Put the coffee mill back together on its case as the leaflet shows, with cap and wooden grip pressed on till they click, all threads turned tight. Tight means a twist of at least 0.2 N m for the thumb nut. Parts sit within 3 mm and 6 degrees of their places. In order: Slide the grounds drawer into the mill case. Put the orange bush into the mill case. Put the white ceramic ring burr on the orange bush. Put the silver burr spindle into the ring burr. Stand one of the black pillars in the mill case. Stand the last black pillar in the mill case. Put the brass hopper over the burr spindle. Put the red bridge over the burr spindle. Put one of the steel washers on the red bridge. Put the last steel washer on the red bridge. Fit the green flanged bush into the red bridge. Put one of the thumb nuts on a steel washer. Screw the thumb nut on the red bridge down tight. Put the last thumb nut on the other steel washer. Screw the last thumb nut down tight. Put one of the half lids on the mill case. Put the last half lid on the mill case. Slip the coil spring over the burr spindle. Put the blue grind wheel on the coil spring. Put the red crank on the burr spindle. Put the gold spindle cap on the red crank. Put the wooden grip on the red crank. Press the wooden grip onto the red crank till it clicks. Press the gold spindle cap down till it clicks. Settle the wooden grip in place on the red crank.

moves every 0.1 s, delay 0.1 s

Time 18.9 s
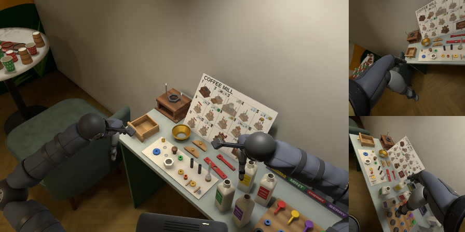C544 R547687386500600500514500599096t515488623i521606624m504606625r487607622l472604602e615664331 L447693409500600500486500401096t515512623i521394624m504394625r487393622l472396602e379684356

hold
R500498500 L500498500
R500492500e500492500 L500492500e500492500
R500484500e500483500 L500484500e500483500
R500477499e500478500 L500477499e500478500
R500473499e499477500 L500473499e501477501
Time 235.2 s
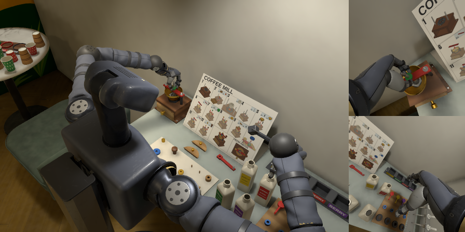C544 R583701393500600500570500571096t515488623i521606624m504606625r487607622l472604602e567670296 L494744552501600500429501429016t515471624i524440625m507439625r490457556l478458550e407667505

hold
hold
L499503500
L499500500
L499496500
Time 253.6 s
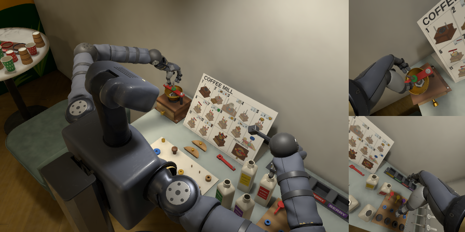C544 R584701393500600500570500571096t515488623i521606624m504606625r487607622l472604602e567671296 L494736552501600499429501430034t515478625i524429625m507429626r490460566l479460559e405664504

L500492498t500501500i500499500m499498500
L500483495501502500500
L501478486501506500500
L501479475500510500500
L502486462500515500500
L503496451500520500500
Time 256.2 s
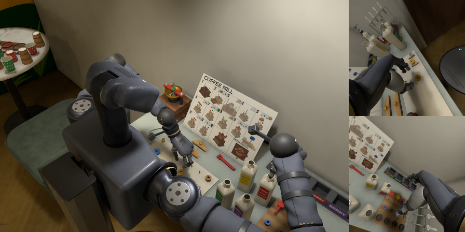C544 R584701393500600500570500571096t515488623i521606624m504606625r487607622l472604602e567671296 L502766444499600500429499570036t515479625i524428625m506427626r490460566l479460559e433677505

L499508500
L500502501500500500500
hold
hold
L500500500
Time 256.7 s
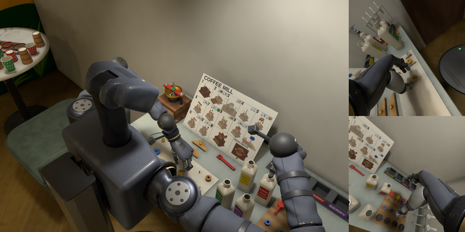C544 R583701393500600500570500571096t515488623i521606624m504606625r487607622l472604602e567671296 L502770443500600500430500571036t515479625i524428625m506427626r490460566l479460559e434680505

hold
hold
L500503500
L500507500
L499514500
L499519500
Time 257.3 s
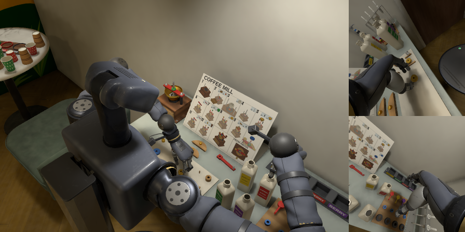C544 R583701393500600500570500571096t515488623i521606624m504606625r487607622l472604602e567671296 L502772443500600500430500571036t515479625i524428625m506427626r490460566l479460559e434681505

L500519500
L500516500
L500510499
L500505500
hold
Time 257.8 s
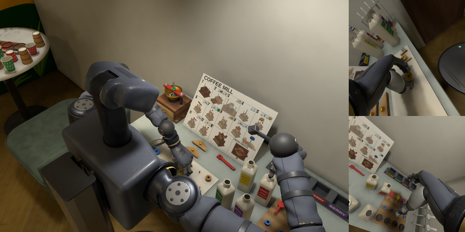C544 R583701393500600500570500571096t515488623i521606624m504606625r487607622l472604602e567671296 L502780443500600500430500571036t515479625i524428625m506427626r490460566l479460559e436688504

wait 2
Lt500494500i500504500m500506500
hold
Li500504500m500506500
Lt500495500i500505500m500506500
Lt500495500m500506500
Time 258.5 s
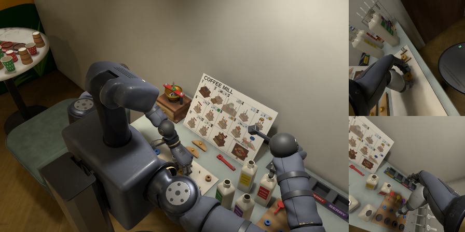C544 R583701393500600500570500571096t515488623i521606624m504606625r487607622l472604602e567671296 L502780443500600500430500571026t515473625i524432625m506433626r490460566l479460559e436688504

Li500505500m500506500
Lt500499499i500501500m500502499
Lt501493498i499503499m500504498r500500499
Lt502485496i499505498m500506497r500500497l500500497
Lt502481494i499507497m500508496
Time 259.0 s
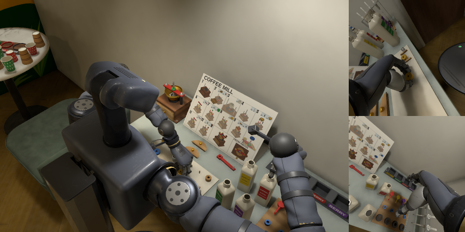C544 R583701393500600500570500571096t515488623i521606624m504606625r487607622l472604602e567671296 L502780443500600500430500571020t515472624i524436625m506437626r490460566l479460559e435688504

Li499507498r500500497
Lt501483495i499508498m500509497r500500497l501499498
Lm500509497l501499498
Lr500500497l501499498
Lr500499497l500500498
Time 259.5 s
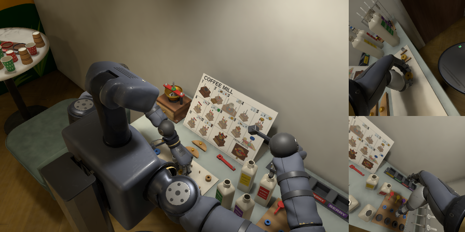C544 R583701393500600500570500571096t515488623i521606624m504606625r487607622l472604602e567671296 L502780443500600500430500571018t516469624i524436625m506437626r490460561l479460555e435688504

L500498500
L500495500r500499497l500500498
L500491501500499500500
L499486505500497500500
L498480514500491500500r500499499l500499499
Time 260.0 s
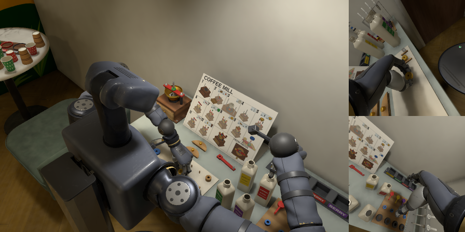C544 R584701393500600500570500571096t515488623i521606624m504606625r487607622l472604602e567671296 L502778443500600500430500571018t515469624i524436625m506437626r490459557l479459552e435687504

L496475525500482500500
L494472535500475500500
L493471543500470500500t500484495r499499499
L493472547500467500500e453494498
L493473549500466500500e459492496
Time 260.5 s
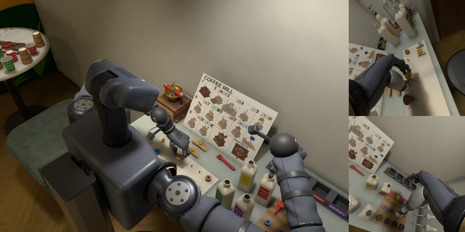C544 R583701393500600500570500571096t515488623i521606624m504606625r487607622l472604602e567671296 L499765458500600500409500542018t515469624i524436625m506437626r490458556l478458551e415684506

L493474549500466500500
L493475549500465500500
L493475550500465501500
L493475551500465501500
L493476551500464500500
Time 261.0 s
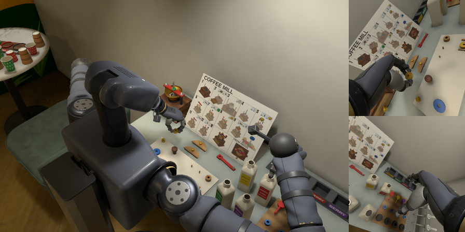C544 R583701393500600500570500571096t515488623i521606624m504606625r487607622l472604602e567671296 L495751484500600500402500479018t515469624i524436625m506437626r489458556l478458551e397681503

L493477551500464500500e495493499
L493478551501464500500e501492501
L493478552501464501500e506490503
L493480552500464501500
L493481552500464501500
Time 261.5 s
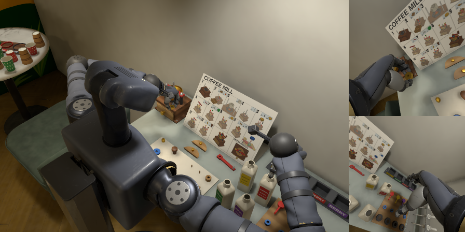C544 R583701393500600500570500571096t515488623i521606624m504606625r487607622l472604602e567671296 L491739512500600500436500423018t515469624i524436625m506437626r489458556l478458551e395677503

L493482553500463501500
L493483553501463500500
L493486553501463500500
L493490553500463501500e533496506
L494498550500465501500e535497505
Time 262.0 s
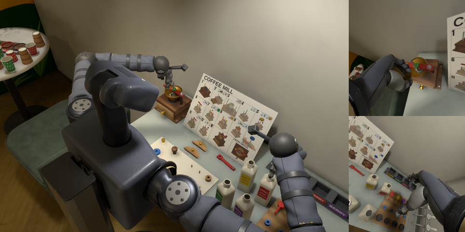C544 R583701393500600500570500571096t515488623i521606624m504606625r487607622l472604602e567671296 L486729540500600500500500400018t515469624i524436625m506437626r489458556l478458551e405675505

L495507544501469501500e534501502
L496516534501477501500
L498524522500485500500
L499525511500493500500
L499520503501498500500
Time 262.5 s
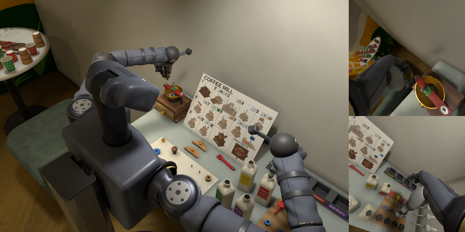C544 R584701393500600500570500571096t515488623i521606624m504606625r487607622l472604602e567671296 L483734561500600499548499412018t515469624i524436625m506437626r489458556l478458551e421676506

L500512500
hold
L500501500500500500500
hold
hold
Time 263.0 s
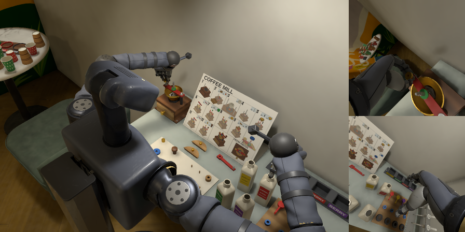C544 R583701393500600500570500571096t515488623i521606624m504606625r487607622l472604602e567671296 L483740562500600500550500413018t515469624i524436625m506437626r489458556l478458551e422679506

Lt502484495m499510496r500499500
hold
hold
L500500499500500501500
hold
L500502499501500502500
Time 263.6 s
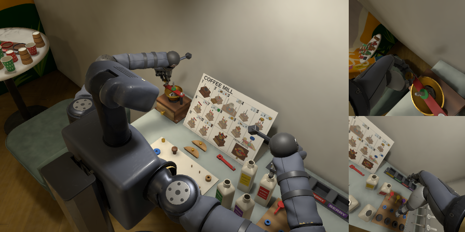C544 R583701393500600500570500571096t515488623i521606624m504606625r487607622l472604602e567671296 L483740562499600500550500413018t516469624i524436625m506438626r490457556l478458551e423679506

L500503499
L500506499
L500507499
L500507499
L500504500
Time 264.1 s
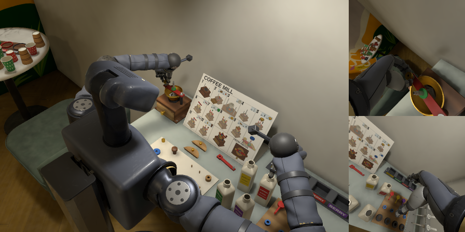C544 R583701393500600500570500571096t515488623i521606624m504606625r487607622l472604602e567671296 L483742561498600501550502413018t516469624i524436625m506438626r490457556l478458551e423680506

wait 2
L500501501t500488496i499506498m500507497
Lt500496499i500502499m500502499
Lt500501500i500499500m500499500
Lt500501500i500497500m500497500
Lt500503500i500496500m500496500
Li500496500
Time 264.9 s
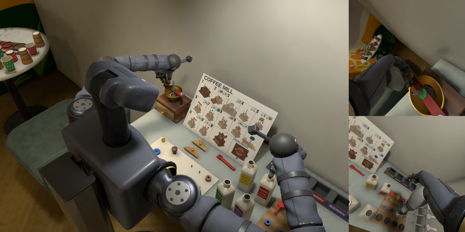C544 R583701393500600500570500571096t515488623i521606624m504606625r487607622l472604602e567671296 L483743561498600501550502413021t515472624i524435625m506436626r490457556l478458551e423681506

L500500500t500502500i500499500
Lm500498500r500501502l500501502
Lr500500504l500501503
Li500500501r500501504
L500499500m501499500r501503505l501501505
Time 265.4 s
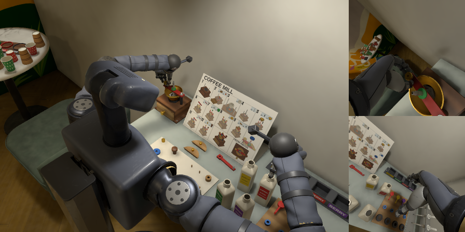C544 R583701393500600500570500571096t515488623i521606624m504606625r487607622l472604602e567671296 L483744561498600501550502413027t515474624i524433625m506432626r490458559l478459554e424681506

L500496500r500503504l501501504
L500492500r500502504l500500503
L500486500l500500502
L500481499500500501500r500500502
L499483499e500489501
